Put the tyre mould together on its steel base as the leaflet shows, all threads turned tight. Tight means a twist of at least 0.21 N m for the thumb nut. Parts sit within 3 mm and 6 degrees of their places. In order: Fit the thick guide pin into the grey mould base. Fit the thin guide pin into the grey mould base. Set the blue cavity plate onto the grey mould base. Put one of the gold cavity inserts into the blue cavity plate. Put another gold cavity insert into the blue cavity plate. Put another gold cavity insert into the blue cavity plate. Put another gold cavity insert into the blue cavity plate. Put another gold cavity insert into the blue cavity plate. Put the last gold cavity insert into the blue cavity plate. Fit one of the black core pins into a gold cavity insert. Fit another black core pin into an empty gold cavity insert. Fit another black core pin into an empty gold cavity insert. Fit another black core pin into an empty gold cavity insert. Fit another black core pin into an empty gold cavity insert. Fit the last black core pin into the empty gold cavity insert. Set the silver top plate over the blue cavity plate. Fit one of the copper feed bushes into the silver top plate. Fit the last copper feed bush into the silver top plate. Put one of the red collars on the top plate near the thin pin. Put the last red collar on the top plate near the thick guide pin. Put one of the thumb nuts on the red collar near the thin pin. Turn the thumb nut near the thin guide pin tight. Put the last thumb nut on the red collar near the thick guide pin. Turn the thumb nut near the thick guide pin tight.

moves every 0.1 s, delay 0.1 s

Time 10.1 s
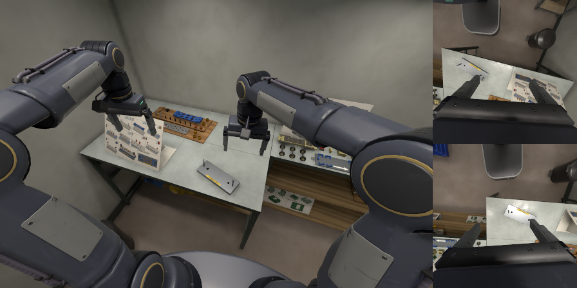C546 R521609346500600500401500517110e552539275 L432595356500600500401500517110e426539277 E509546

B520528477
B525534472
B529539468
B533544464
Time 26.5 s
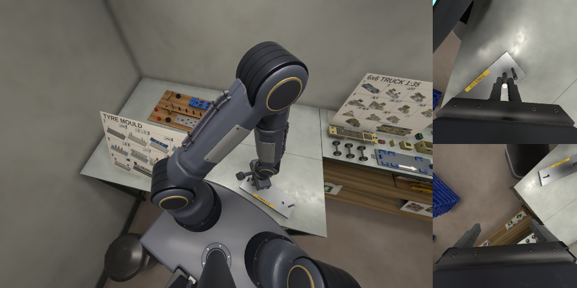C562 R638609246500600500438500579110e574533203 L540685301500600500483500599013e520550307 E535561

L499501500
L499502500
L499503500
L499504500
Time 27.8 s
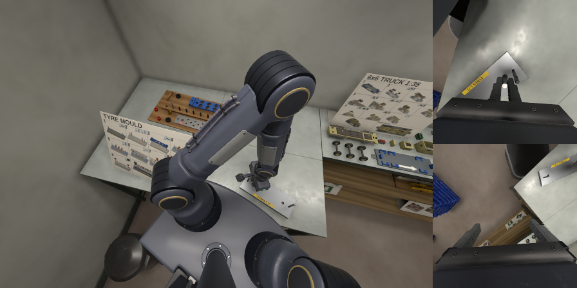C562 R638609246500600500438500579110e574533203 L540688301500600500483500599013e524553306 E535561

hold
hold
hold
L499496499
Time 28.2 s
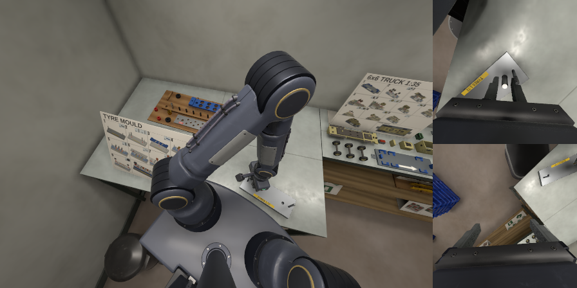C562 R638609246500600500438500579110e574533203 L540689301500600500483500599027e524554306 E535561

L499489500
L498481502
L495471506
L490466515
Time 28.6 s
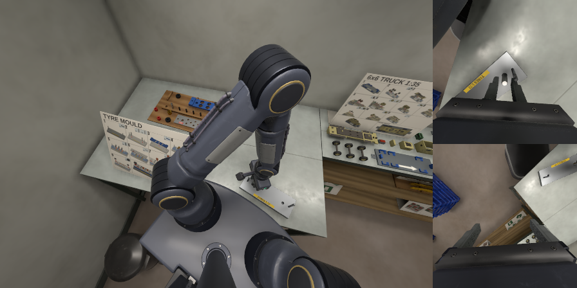C562 R638609246500600500438500579110e574533203 L540685301500600500483500599027e520550307 E535561

L483473529
L477484539
L474492545
L472497547
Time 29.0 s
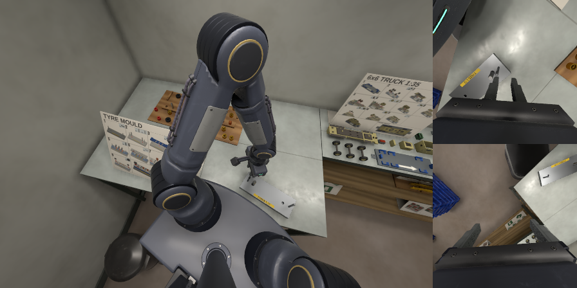C562 R638609247500600500438500578110e574533203 L534673313500600500483500599027e502543317 E535561

L471499547500500500500
L471500547
L470500548
L470500545
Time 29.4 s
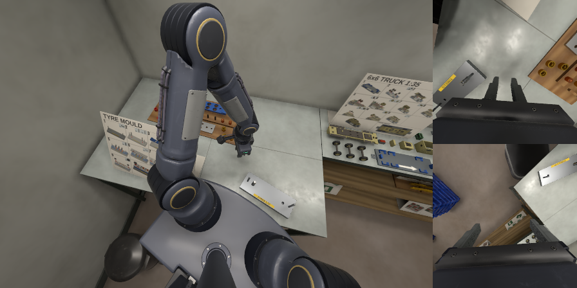C562 R638608246500600500438500579110e574533202 L522672334500600500483500599027e487544327 E535561

L469499544
L467499545
L465500544
L465500542
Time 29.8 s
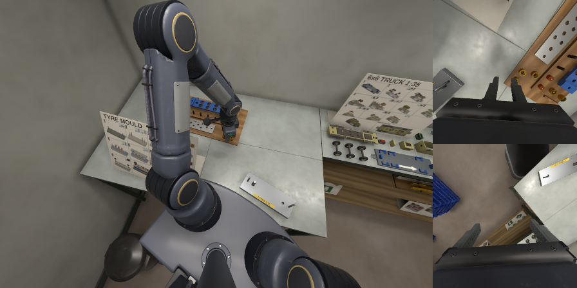C562 R638608246500600500438500579110e574533202 L509672354500600500483500599027e473547334 E535561

L464499542
L463499541
L460500540
L460500537
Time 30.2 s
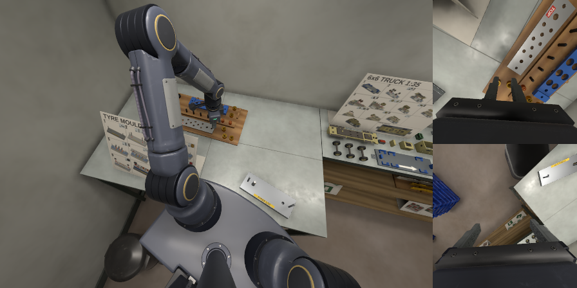C562 R638608246500600500438500579110e574533202 L493672372500600500483500599027e463550338 E535561

L458499536
L456499534
L456500532
L454500531
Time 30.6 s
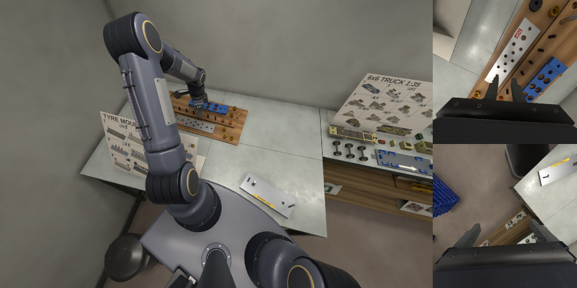C562 R638608246500600500438500579110e575533202 L475672388500600500483500599027e454555341 E535561

L453499530
L454499529e479518507
L454500528500499500500
L455502527
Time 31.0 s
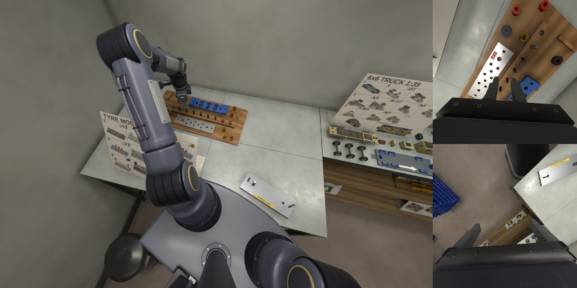C562 R638608246500600500438500579110e575533202 L455672402500600500483500599027e445562344 E535561

L459505526
L467511521
L479520513
L489526506
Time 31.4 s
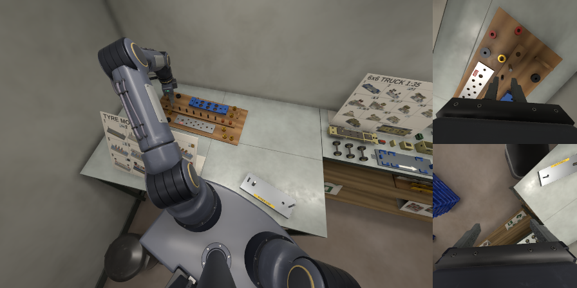C562 R638608246500600500438500579110e575533202 L438675413500600499482501598027e439573348 E535561

L496525502
L499520499
L500513499
L500507499
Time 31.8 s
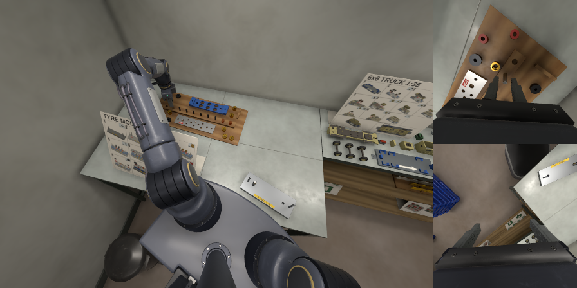C562 R638608246500600500438500579110e575533202 L435686415500600500482500598027e438581352 E535561

hold
hold
hold
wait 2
L501498498
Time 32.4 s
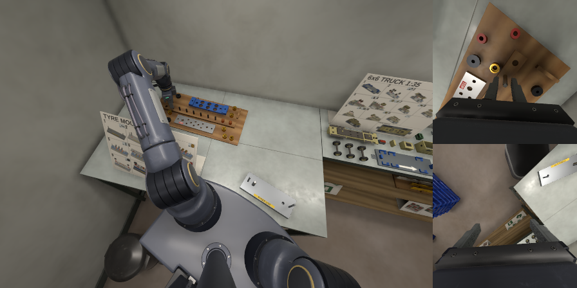C562 R638608246500600500438500579110e575533202 L435688415500600500482500598027e438582352 E535561

hold
L501499499
hold
hold
L500499499500500500473
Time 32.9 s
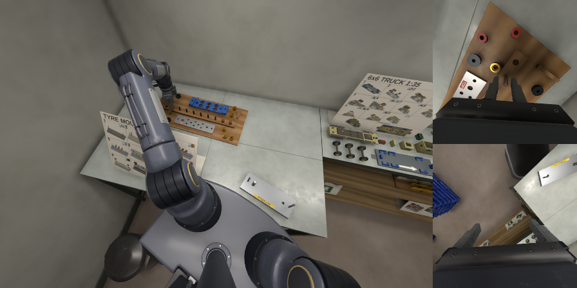C562 R638608246500600500438500579110e575533202 L435688415500600500482500598027e438582352 E535561

hold
hold
hold
hold
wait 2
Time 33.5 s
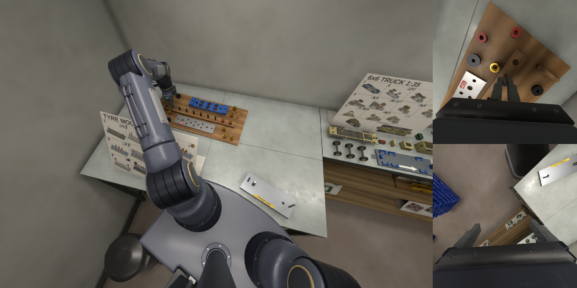C562 R638608246500600500438500579110e575533202 L435688415500600500482500598010e438582352 E535561

hold
hold
L500491498
L500481498
L502466496
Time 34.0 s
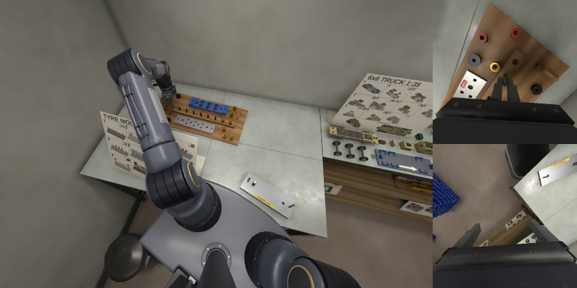C562 R638608246500600500438500579110e575533202 L435686415500600500482500598010e438581352 E535561

L507457494
L516454487
L526462479
L534475472
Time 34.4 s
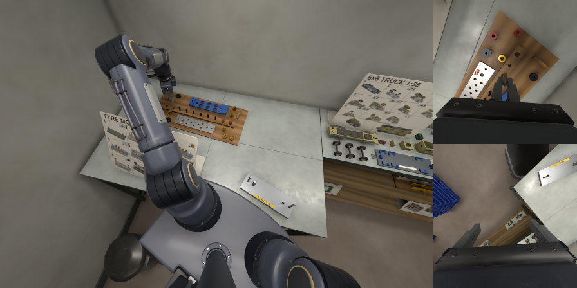C562 R638608246500600500438500579110e575533202 L440669411500600500482500598010e439569346 E535561

L540488467
L543495465
L543498464
L542499464
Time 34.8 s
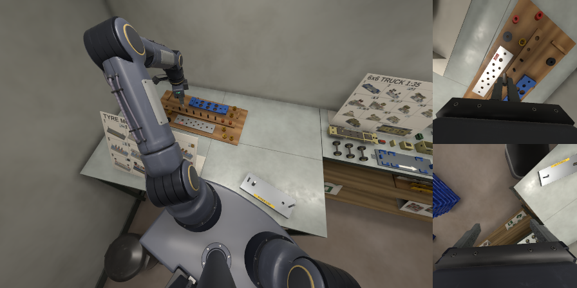C562 R638608246500600500438500579110e575533202 L457664397500600500482500598010e445556338 E535561

L543499464
L542499465
L543500463
L541500464
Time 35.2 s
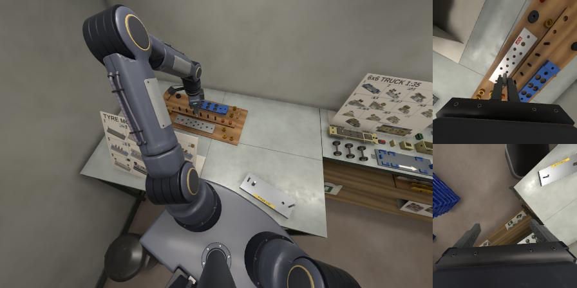C562 R638608246500600500438500579110e575533202 L476664382500600500482500598010e451549333 E535561

L541499464
L541499463
L541499462
L540499463
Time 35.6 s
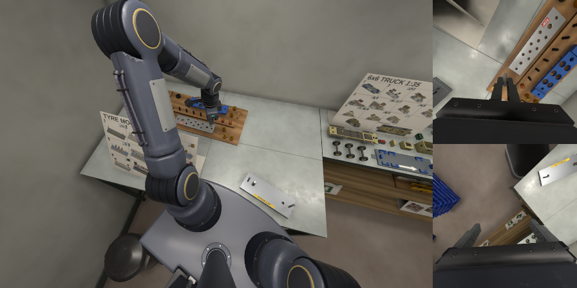C562 R638608246500600500438500579110e575533202 L495664366500600500482500598010e458545330 E535561

L539499462
L540500461e521498499
L539500461
L538499460
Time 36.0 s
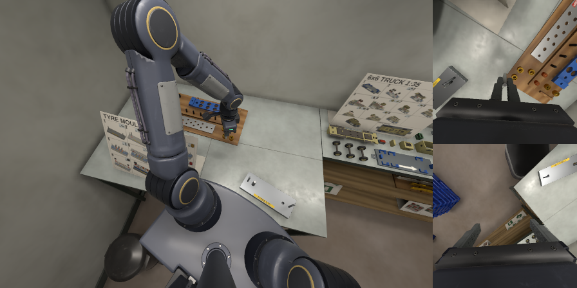C562 R638608246500600500438500579110e574533202 L512664349500600500482500598010e467543329 E535561

L538499460
L538499459
L537500459
L536500458
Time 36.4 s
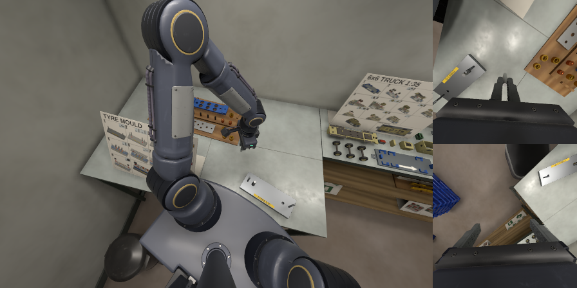C562 R638608246500600500438500579110e574533202 L529664331500600500482500598010e480543327 E535561

L535499459
L534499459
L535499457
L534499458
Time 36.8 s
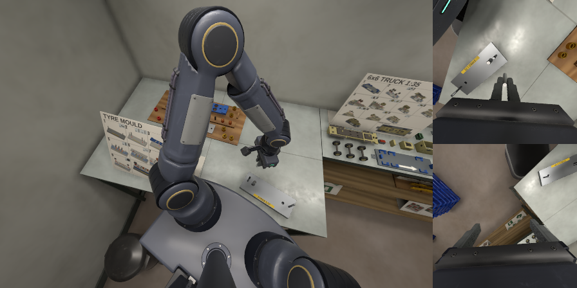C562 R638608246500600500438500579110e574533202 L544664313500600500482500598010e495543321 E535561

L535500456
L534500457
L534502457
L531510461
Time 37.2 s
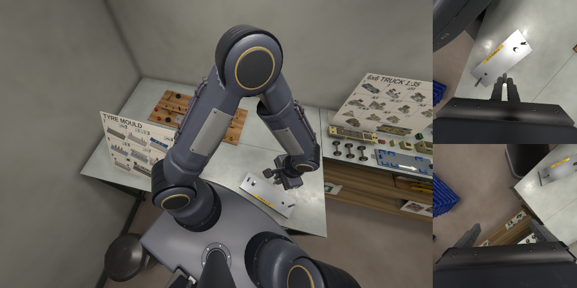C562 R638608246500600500438500579110e574533203 L560664294500600500482500598010e510546313 E535561

L528520465e537520480
L520532474e536524484
L511538485501500499500e531526488
L504533494e522521492
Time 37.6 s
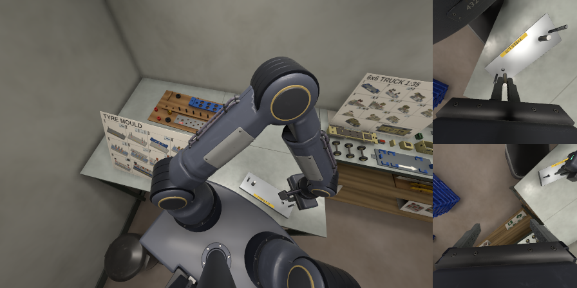C562 R638609247500600500438500579110e574533203 L571675281499600500482500598010e525554304 E535561

L501521499e513513496
L499510500e506506498
Le502502499
hold
